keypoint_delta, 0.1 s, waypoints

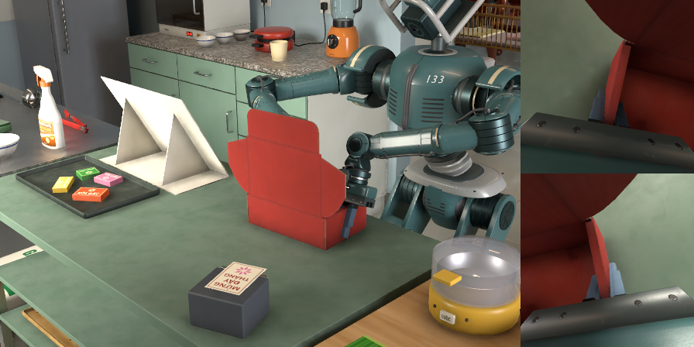R -11 753 1735, -29 91 -31, -73 -1 68, 10. L 168 754 1575, -26 92 -30, -74 0 67, 10. Base. Camera 777, -1 36 93, 100 3 0

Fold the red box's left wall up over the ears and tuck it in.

R478501510498500501504500494 L474503510499496489493496496 B500500500
